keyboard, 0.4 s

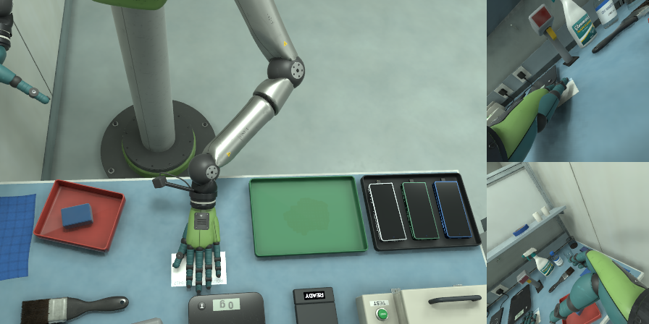R -343 715 410, 66 45 -61, -70 7 -71, 96, tips 15 -12 123, 21 106 124, 4 106 125, -13 107 122, -28 104 102. L -9 1064 252, 0 95 -30, -2 30 95, 27, tips 57 -104 74, 26 -141 100, 4 -150 106, -18 -145 97, -40 -123 85. Camera 1878, 9 90 43, 99 -10 0

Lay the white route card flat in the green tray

L> f5 w3 x1 middle 0 -2 -1
